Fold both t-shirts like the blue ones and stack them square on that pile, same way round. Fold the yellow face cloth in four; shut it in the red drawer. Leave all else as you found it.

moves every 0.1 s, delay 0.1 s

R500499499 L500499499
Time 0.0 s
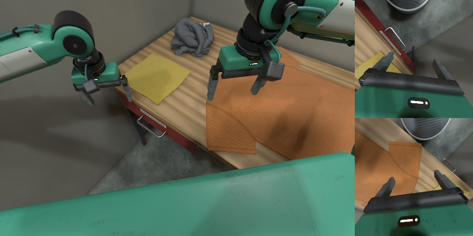C557 R537579320500600499401500484110e628541322 L446599333500600500401500484110e364557294 E491557

E491498
E468493
E436485
E403478
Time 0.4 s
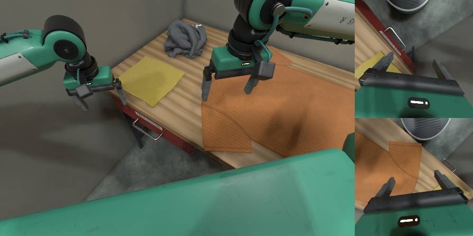C555 R527579324500600499404500472110e617542336 L435600325500600500404500472110e358558277 E484555

E378472
E363469
E362468
E375471
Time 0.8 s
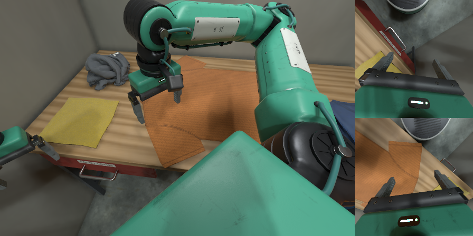C549 R482581324500600499428500431110e556544376 L400602283500600500428500431110e354560204 E456549

E400477
E436485
hold
hold
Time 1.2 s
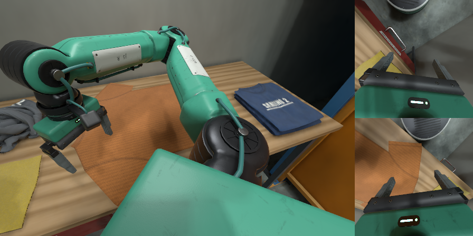C543 R446583307500600500463500407110e491546385 L388603235500600500463500407110e379562144 E432543

hold
hold
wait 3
R501497499 L501497499
R501492499e499493500 L501492499e500493500
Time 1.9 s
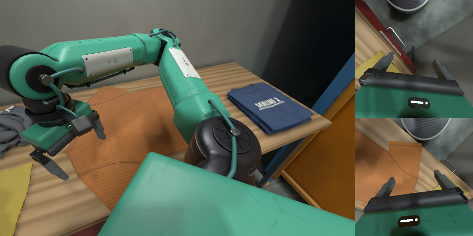C543 R445583306500600500464500407110e489546385 L388604234500600500464500407110e380562142 E431543

R501486499e500486500 L501486500e500486501
R501480499e500483500 L501480500e500483501
R501477500e499483500 L501477499e500483501
R501477500e499481500 L500477499e500480501
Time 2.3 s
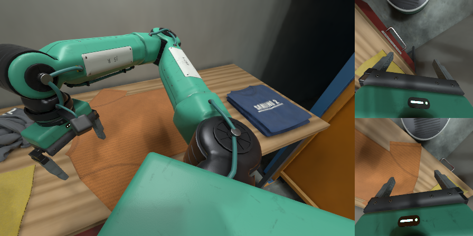C543 R445582306500600500464500407110e489545385 L388602234500600500464500407110e380561142 E431543

R501478499e499479500 L501479500e500479501
R501478499e499479500 L501478500e500479501
R501478499e499479500 L501478499e500479500
R501477499e499479500 L501477499e500478500
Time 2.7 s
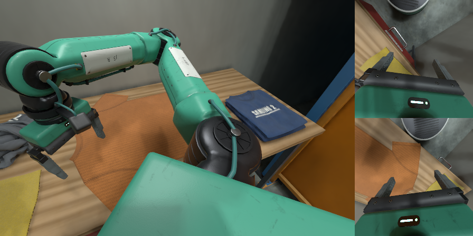C543 R445582306500600500464500407110e489545385 L388602234500600500464500407110e380561143 E431543

R501478499e499480500 L501478499e500479501
R501478500e500480500 L501478500e500480501
R501479500e500480500 L501478500e500480501
R501479499e499479500 L501478499e500479500
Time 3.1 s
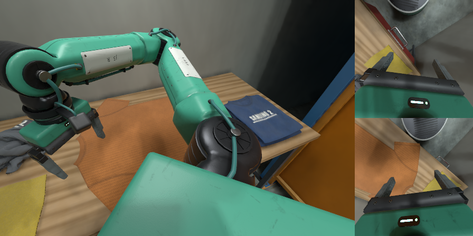C543 R445581306500600500464500407110e489544385 L388602234500600500464500407110e380560143 E431543

R501478499e499479500 L501478499e500479500
R501478499e499479500 L501479499e500479501
R501482499e500481500 L501483500e500481500
R501489500e500487500 L500489500e500487500
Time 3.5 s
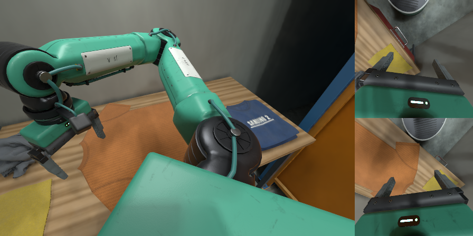C543 R445582306500600500464500407110e489544385 L388603234500600500464500407110e380560142 E431543

R501495500 L500495499
L501498499
hold
hold
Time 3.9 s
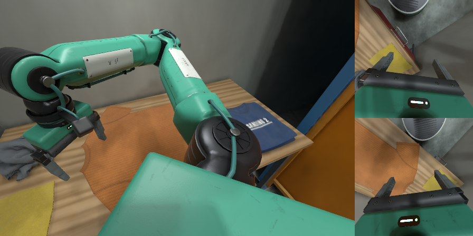C543 R445584306501600500464500407110e490546385 L388604234500600500464500407110e380562142 E431543

hold
R501499499 B500500499
B501497494
B502493484
B503489472
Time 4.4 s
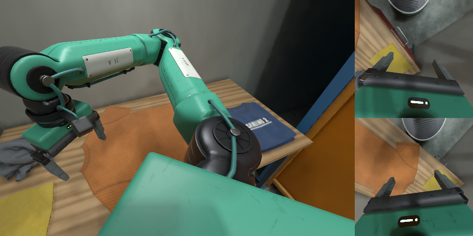C543 R445583306501600500464500407110e491546386 L388604234500600500464500407110e380562145 E431543

B504485462
B505481453
B505477444
B505475437
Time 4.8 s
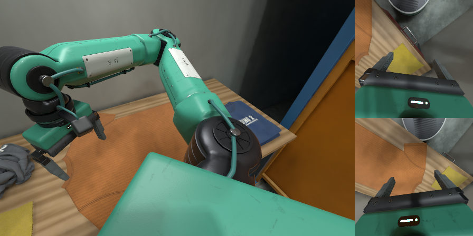C543 R445583306501600500464500407110e494546387 L388604234500600500464500407110e379562147 E431543

B506472431
B507470426
B507469424
B507469422
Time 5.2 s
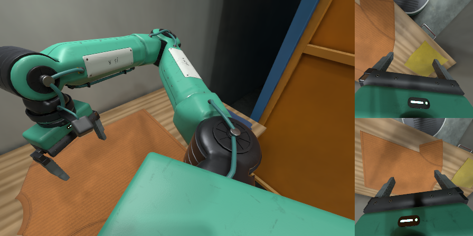C543 R445583306501600500464500407110e490546385 L388604234500600500464500407110e380562142 E431543

B507469423
B506470425
B506471428
B506474434
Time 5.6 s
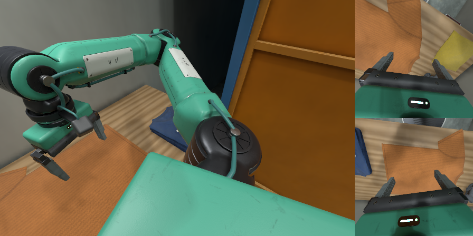C543 R445583306501600499464500407110e494546387 L389604233500600500464500407110e378562147 E431543

B506477442
B505480449
B504483457
B503487468
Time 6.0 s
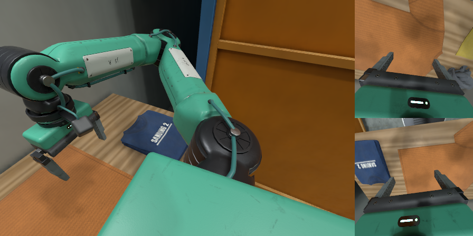C543 R445583306500600499464500407110e492546385 L388604233500600500464500407110e379562144 E431543

B502491479
B501496490
hold
hold
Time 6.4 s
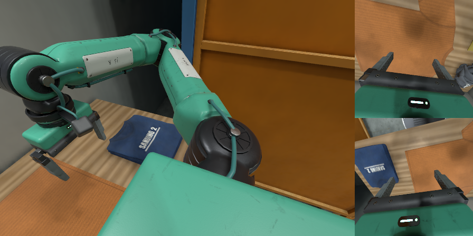C543 R445583305500600499464499407110e489546384 L388604233500600500464500407110e380562141 E431543

hold
hold
hold
E510503
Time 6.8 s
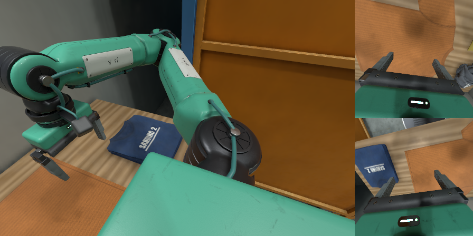C543 R445583306500600500464500407110e489546385 L388604234500600500464500407110e380562142 E431543

E535507
E568514
E600520
E623525
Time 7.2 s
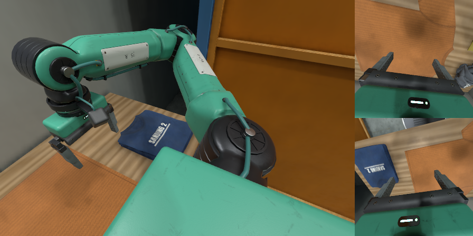C545 R459583315500600499448500415110e517545385 L391603254500600500448500415110e366561166 E442545

E635527
E632526
E616523
E588517
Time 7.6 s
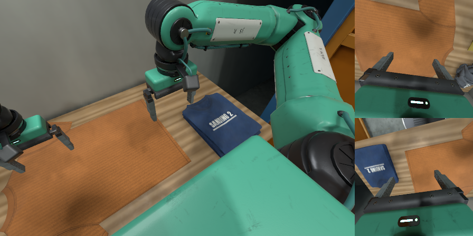C552 R511581326500600499410500457110e598543353 L421601312500600500410500456110e352559251 E474552

E553511
hold
hold
hold
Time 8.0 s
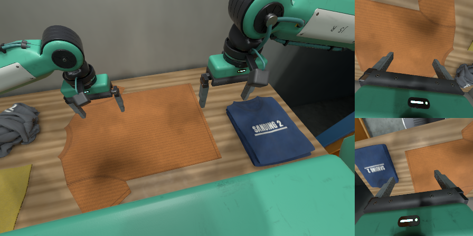C555 R533580321500600499402500479110e624542327 L442600329500600500402500479110e361558286 E488554

hold
hold
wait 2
R500494499e499496501 L500494499e500495501
R500486499e499487501 L500486499e500487501
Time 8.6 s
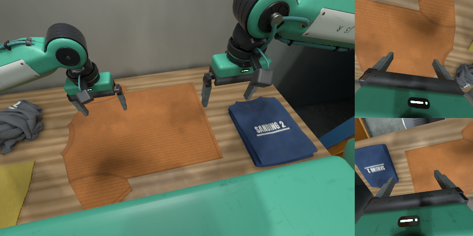C555 R534580321500600499402500480110e624542326 L442600330500600500402500480110e361558287 E488554

R500479498e500480500 L500479499e500480500
R500476498e499479500 L500477498e501479501
R500478499e499482501 L500478498e501482501
R500483499e500483501 L500482499e501483501
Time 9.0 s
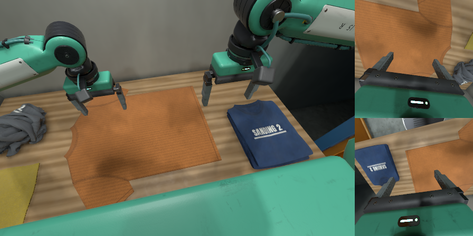C555 R534578321500600499402500480110e624542326 L442599330500600500402500480110e361558287 E488554

R500491499 L500491500e501490501
hold
hold
hold
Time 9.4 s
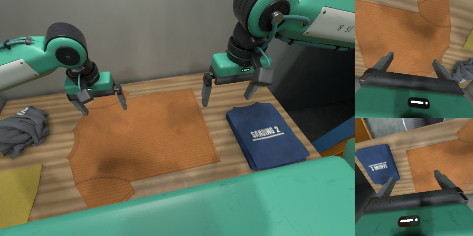C555 R534579321500600499402500480110e624542326 L442599330500600500402500480110e361558287 E488554

hold
R500502498500501500500 L499500497500501500500
R500505499500502500496 L499502496500502500496
R500510500500504500500 L499506495500504500500
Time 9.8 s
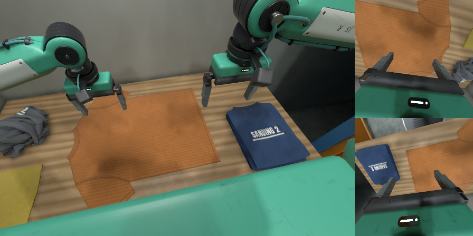C555 R534580321500600499402500481109e624542326 L442600329500600500402500481106e361558287 E488554

R501514500500506500493 L498509494500506500496
R501520500500508500500 L497513492500508500500
R501525500500510500494 L497516490500509500494
R502530501501512500500e504512498 L496519487500512500500
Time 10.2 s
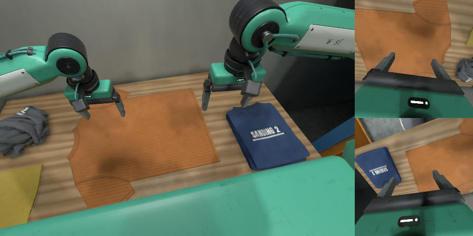C555 R534589322500600499400500493096e625547326 L441606326500600500400500493096e359561284 E488554

R502534501501513500493e504513498 L496522485500514500493
R503537501500515500500e505516497 L495525483501515500500
R503540501500517500494 L495527480500517500494
R503539501501517500500 L495526480500517500500
